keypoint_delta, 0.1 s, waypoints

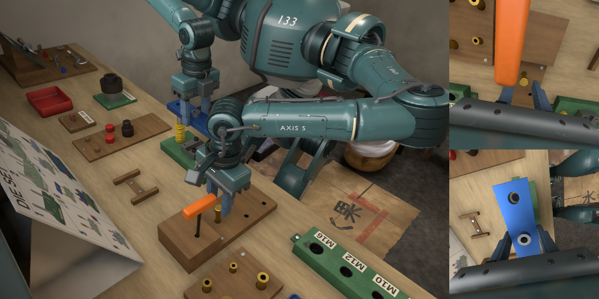R -42 437 696, 0 100 0, 73 0 68, 50. L 25 500 464, 0 100 0, -65 0 76, 34. Base. Camera 573, 4 61 79, 100 -7 0

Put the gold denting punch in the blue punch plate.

R501513499506499508492499494 L501508500520500476478500524 B500501500
